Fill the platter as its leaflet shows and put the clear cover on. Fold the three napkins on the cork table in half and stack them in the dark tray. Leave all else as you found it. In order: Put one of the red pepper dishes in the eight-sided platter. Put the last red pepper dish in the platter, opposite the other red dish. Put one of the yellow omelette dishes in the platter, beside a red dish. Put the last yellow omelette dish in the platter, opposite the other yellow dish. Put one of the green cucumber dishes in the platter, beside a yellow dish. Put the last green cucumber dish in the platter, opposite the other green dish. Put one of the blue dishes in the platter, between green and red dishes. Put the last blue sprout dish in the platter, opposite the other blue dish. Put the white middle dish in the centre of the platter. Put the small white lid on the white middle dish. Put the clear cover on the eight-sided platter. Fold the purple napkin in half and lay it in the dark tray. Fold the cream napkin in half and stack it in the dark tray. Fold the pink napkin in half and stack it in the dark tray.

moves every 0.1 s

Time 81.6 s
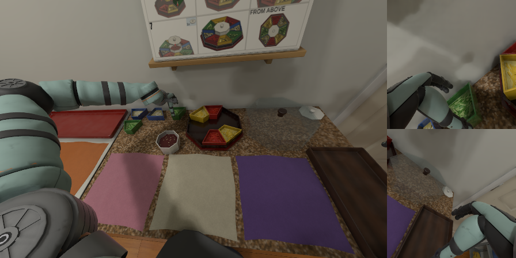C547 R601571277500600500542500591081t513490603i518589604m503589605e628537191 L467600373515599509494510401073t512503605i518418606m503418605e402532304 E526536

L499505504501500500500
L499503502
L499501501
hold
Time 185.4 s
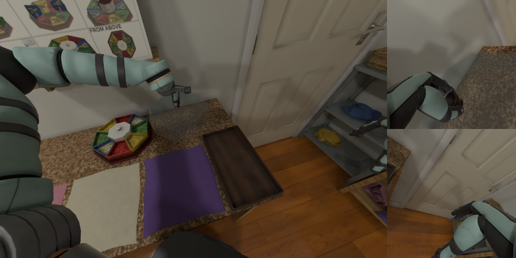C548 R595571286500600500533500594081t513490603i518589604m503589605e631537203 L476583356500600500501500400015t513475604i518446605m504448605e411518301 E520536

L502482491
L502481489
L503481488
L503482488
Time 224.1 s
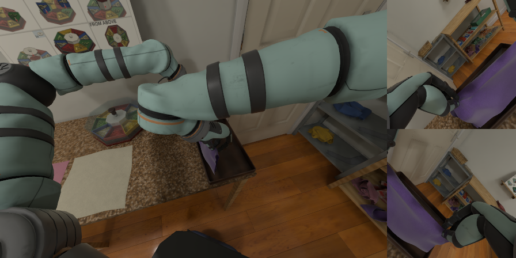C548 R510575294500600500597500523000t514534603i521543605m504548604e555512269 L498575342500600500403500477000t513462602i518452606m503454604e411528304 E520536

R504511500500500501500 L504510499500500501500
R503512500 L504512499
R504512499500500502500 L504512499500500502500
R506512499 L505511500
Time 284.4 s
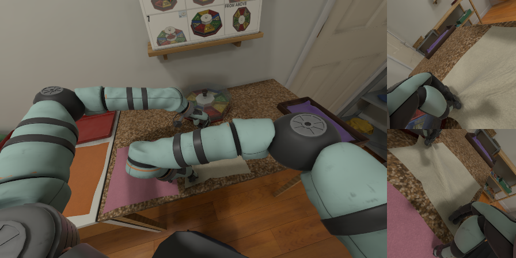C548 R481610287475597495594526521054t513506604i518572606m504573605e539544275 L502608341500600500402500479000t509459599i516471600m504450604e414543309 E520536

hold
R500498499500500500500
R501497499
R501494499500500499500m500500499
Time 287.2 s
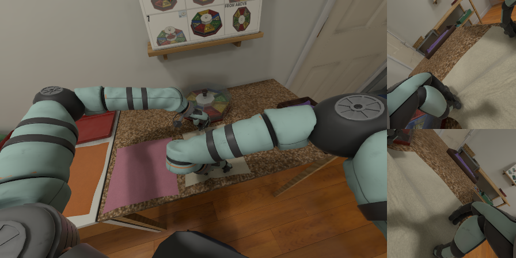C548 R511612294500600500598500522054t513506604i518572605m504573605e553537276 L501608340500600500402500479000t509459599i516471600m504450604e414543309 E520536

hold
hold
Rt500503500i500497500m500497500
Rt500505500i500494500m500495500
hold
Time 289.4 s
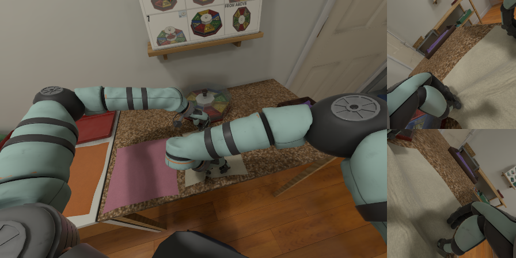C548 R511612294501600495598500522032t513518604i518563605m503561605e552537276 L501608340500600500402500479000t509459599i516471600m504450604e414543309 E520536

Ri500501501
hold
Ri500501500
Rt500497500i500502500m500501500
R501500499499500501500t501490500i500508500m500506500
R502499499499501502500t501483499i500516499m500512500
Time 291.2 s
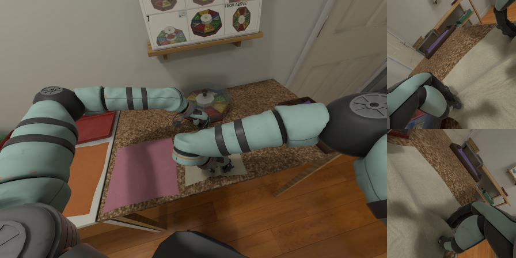C548 R514612294496600493598506521029t514522604i517564605m503564604e558537276 L501608340500600500402500479000t509459599i516471600m504450604e414543309 E520536

Rt499499500i500495499
Rt500498501i500498500
Rt500491502i500506501m500507501
Rt500486501i500512501m500514501
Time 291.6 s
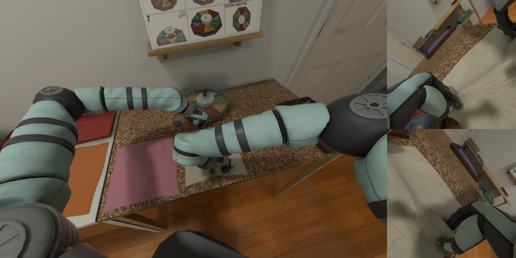C548 R514612294496600493598506521032t513517605i517562605m503561605e558537276 L501608340500600500402500479000t509459599i516471600m504450604e414543309 E520536

Rt500484500i500515500m500517500
Rt500488500i500513500m500512500
Ri501510500
Ri501507500
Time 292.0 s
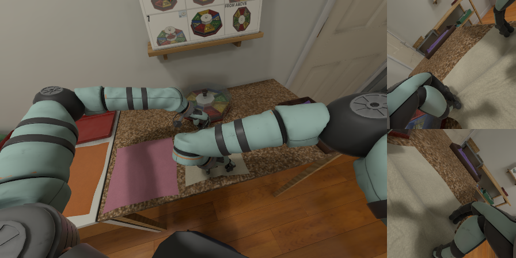C548 R514612294496600493598506521060t513503605i518576606m503575605e558537276 L501608340500600500402500479000t509459599i516471600m504450604e414543309 E520536

Ri501505499
hold
hold
Ri500499500
Ri499497501
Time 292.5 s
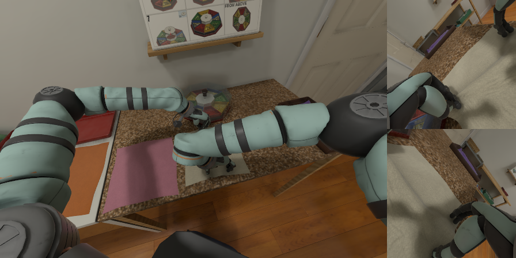C548 R514612294496600493598506521062t513503605i518579605m503576605e558537276 L501608340500600500402500479000t509459599i516471600m504450604e414543309 E520536

Ri499496501
R500499499
hold
R499499498500500499500
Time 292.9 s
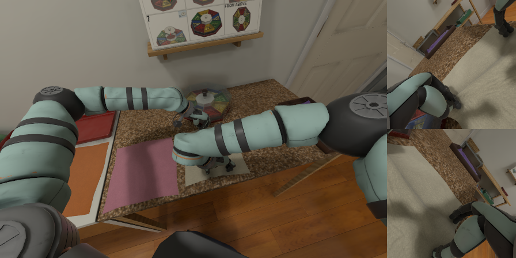C548 R514612294496600493598506521061t513503605i517577605m503576605e558537276 L501608340500600500402500479000t509459599i516471600m504450604e414543309 E520536

R498500498500500498500i500497500
R497500498501500498500
R496500498501500498500
R496500498501500498500m500499500
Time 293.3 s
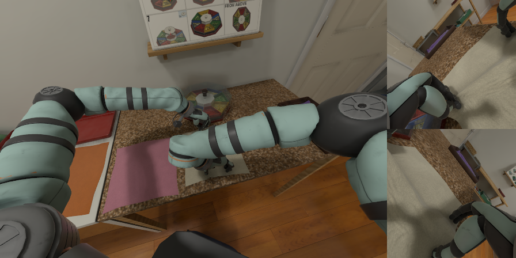C548 R513612294499600494598502521061t513503605i517576605m503577605e554537276 L501608340500600500402500479000t509459599i516471600m504450604e414543309 E520536

R497500498501500498500i501498500
R498500498500500498500
Rm500498500
hold
Ri500501500
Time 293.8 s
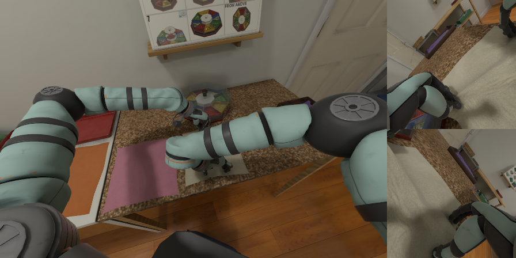C548 R512612294502600494598500521059t513504605i518574605m503575605e552537276 L501608341500600500402500479000t509459599i516471600m504450604e414543309 E520536

Rm500501500
Ri499501500
Rt499499499i499501500
Rt500503500i500495500m500495500
R499499498t500504500
R498499498t500505500m500495500
R498500498t500509500i500495500
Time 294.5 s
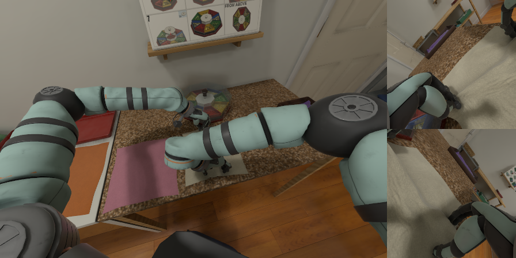C548 R511612294502600494598499521053t513506605i518571605m503571605e551537276 L501608340500600500402500479000t509459599i516471600m504450604e414543309 E520536

Rt501525497i499485499m500493499
Rt503538489i499474495m500487497
R501500499t503534490m500487497
Rt501515495i500487497m500489499
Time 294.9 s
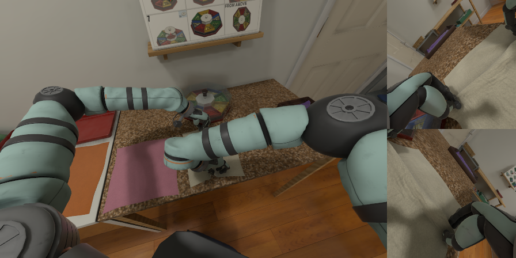C548 R511613294502600494598499521005t515538598i517550602m503560603e551537276 L502608340500600500402500479000t509459599i516471600m504450604e414543309 E520536

Rt499497503i500498501m500495501
Rt499493504i500500501
Rt499493504i500500501m500499501
Rt499494503m500499501
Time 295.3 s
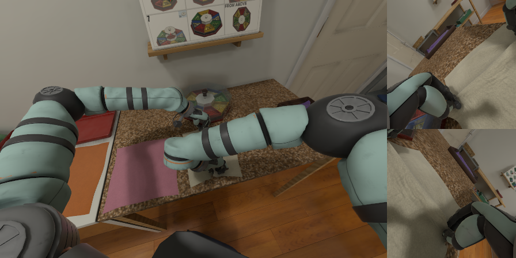C548 R511613294502600494598499521007t514533602i517550603m503555604e551537276 L502608340500600500402500479000t509459599i516471600m504450604e414543309 E520536

Rt499496502i500501501
Rt499497501
Rt499497501m500499500
hold
R501499499501500500500t499497501i500502501
R501498499
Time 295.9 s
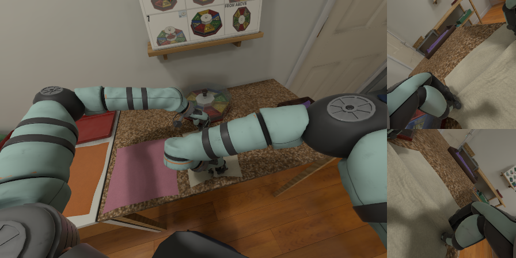C548 R511612294502600495598499521010t513529604i517551604m503553605e551537276 L501608340500600500402500479000t509459599i516471600m504450604e414543309 E520536

R500497499t500497501
R500496498501500501500
R501495498502500501500t500495501i501503501m500502501
R501495499502500501500t500490500i501509500m500508500
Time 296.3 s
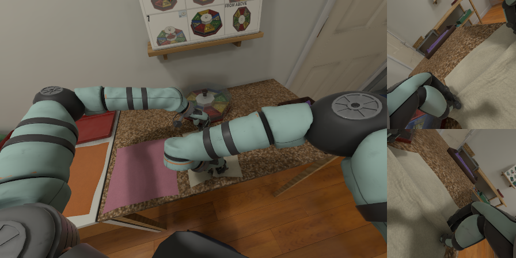C548 R511611294501600496598500521016t513525605i518554605m503554605e552536276 L502608340500600500402500479000t509459599i516471600m504450604e414543309 E520536

R500496499t500486500i500514500m500513500
R500497498t500486500i500514500m500514500
Rt500490500
R501498499
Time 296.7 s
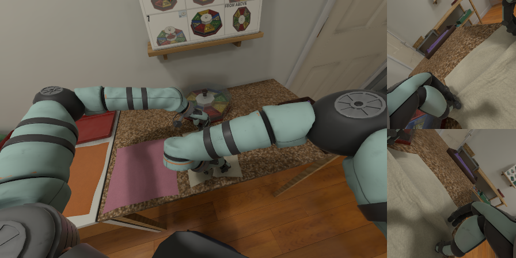C548 R511611293501600497598500521046t513511605i518568605m503569605e552536276 L501608340500600500402500479000t509459599i516471600m504450604e414543309 E520536

hold
hold
hold
R499499499501500500500t500506500i500495500m500495500
R499500499502500501500
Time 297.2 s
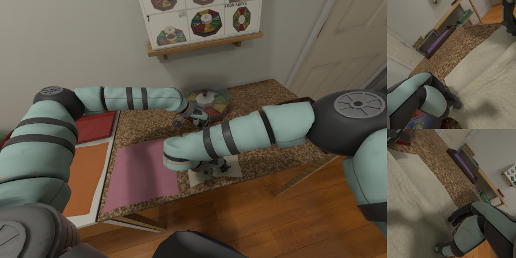C548 R510611294500600498598500521043t513512605i518567606m503567605e552536276 L501608340500600500402500479000t509459599i516471600m504450604e414543309 E520536

R499500498502500501500t500506500i500495500m500495500
R499499498502500500500t500505500i500494500m500495500
R499499499t500504500i500495500m500495500
Rt500504500i500494500m500495500
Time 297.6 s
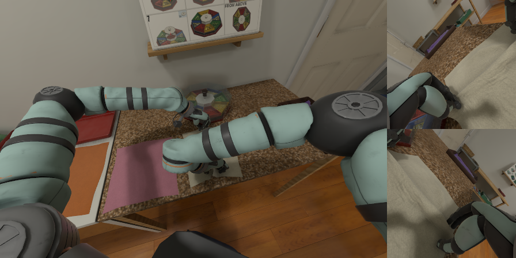C548 R510611294500600500598500521032t513517605i518561606m503562605e551536276 L501608340500600500402500479000t509459599i516471600m504450604e414543309 E520536

Rt500504500i500494500m500495500
Rt500504500i500494500m500495500
Rt500504500i500494500m500495500
Rt500505500i500494500m500495500
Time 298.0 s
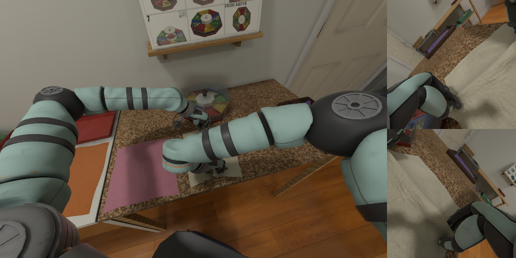C548 R510611294500600500598500521020t513522605i518553606m503555605e551536276 L501608340500600500402500479000t509459599i516471600m504450604e414543309 E520536

Rt500505500i500494500m500495500
Rt500505500i500494500m500495500
Rt500505500i500494500m500495500
Rt500505500i500493500m500495500
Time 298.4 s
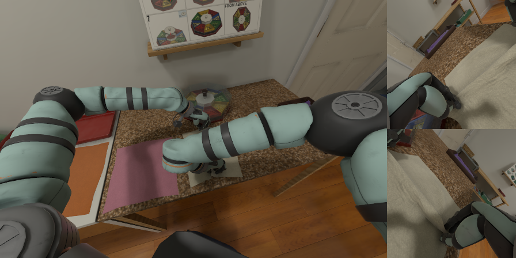C548 R510611294500600500598500521007t513528605i518546606m503549605e551536276 L501608340500600500402500479000t509459599i516471600m504450604e414543309 E520536

Rt500505500i500493499m500495500
Rt499505500i500493498m500495500
Rt500506500m500495500
Rt500507500m500495500
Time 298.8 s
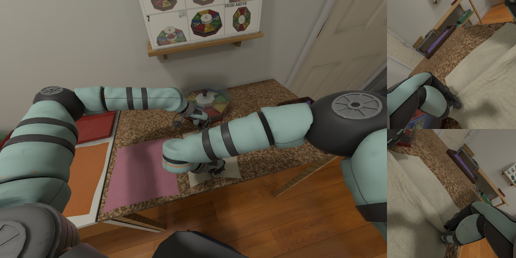C548 R510611294500600500598500521001t512530606i518542605m503544606e551536276 L501608340500600500402500479000t509459599i516471600m504450604e414543309 E520536

Rt500503499i499498499m500494499
Rt501509497i499496498m500497498
R501499499t502518494i498490497m501494497
R501498499t503526490i498486494m501493496
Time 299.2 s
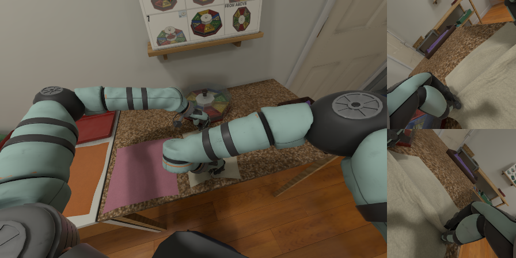C548 R510611294500600500598500521000t513531606i518542605m504543606e551536276 L501608340500600500402500479000t509459599i516471600m504450604e414543309 E520536

R501495499t503527489i498485493m501491495 L500496498
R500493499m500491495 L500494498
R500492499i498485493 L501494499
R501490499 L501493499
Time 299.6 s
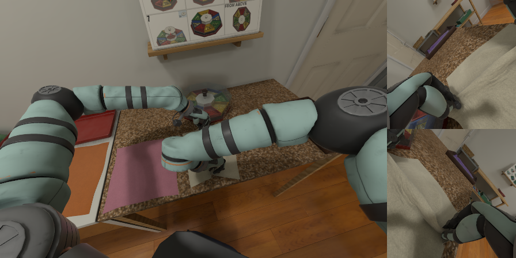C548 R510608294500600500598500521000t513533605i518543606m503540605e552534276 L502606340500600500402500479000t509459599i516471600m504450604e414542308 E520536

R501489498 L501492499
R501488498 L500492498
R501488499 L500491498
R501487499 L500489498
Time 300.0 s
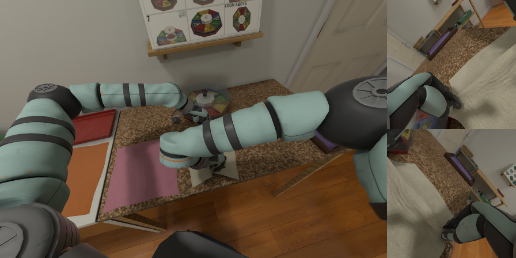C548 R510604294500600500598500521000t513533605i518543606m502540604e552531275 L501603340500600500402500479000t509459599i516471600m504450604e414541308 E520536

R502486499m502495497 L500488498
R502485499500499500500e505494499 L500487498500499500500
R502484499 L499486498
R503484499 L499484498
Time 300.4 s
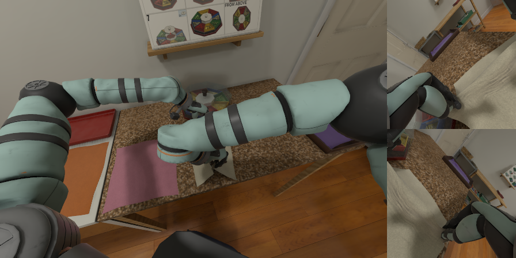C548 R511597294500600500597500522000t513533605i518543606m504540605e554527274 L501597340501600500402500478000t509459599i516471600m504450604e413538307 E520536

R503483499 L499482498
R503482498 L499482498
R503482498 L499482498500499500500
R503481499 L499482498
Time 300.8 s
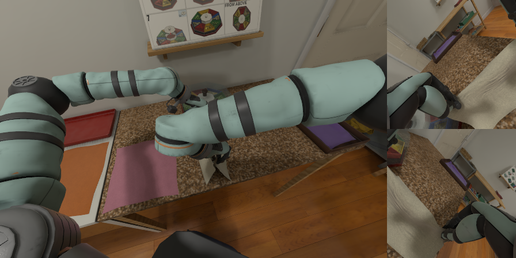C548 R512590294500600500598500522000t513533605i518543606m504540605e555521273 L500590340501600500403501477000t509459599i516471600m504450604e411535306 E520536

R503481499500499500500 L499482498
R503482499 L499482498
R503482499 L499481498
R502482499 L499481499
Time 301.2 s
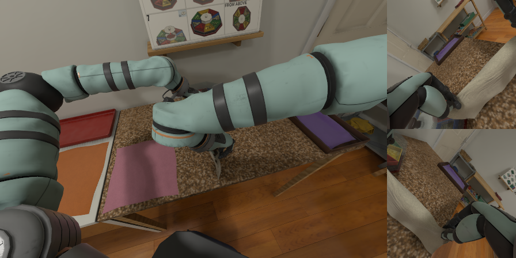C548 R513583294500600500597500523000t513533605i518543606m504540605e556515271 L499583340501600500403500477000t509459599i516471600m504450604e410532305 E520536

R501482499 L500481499e502491499
R501482499 L501483498m500509497
R501484498 L501484498
R501487498 L500486499
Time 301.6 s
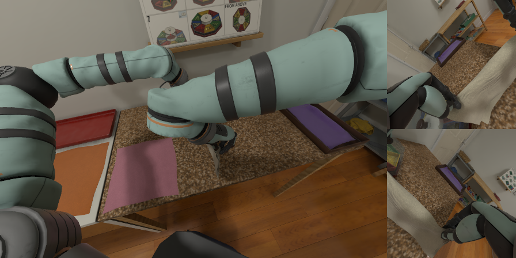C548 R513576294500600500597500523000t513533605i518543606m504540605e557510269 L499576340500600500403500477000t509459599i516471600m504450604e410529305 E520536

R501489499 L500489499t507483491
R500492499 L501493499
L501495499
R501498499
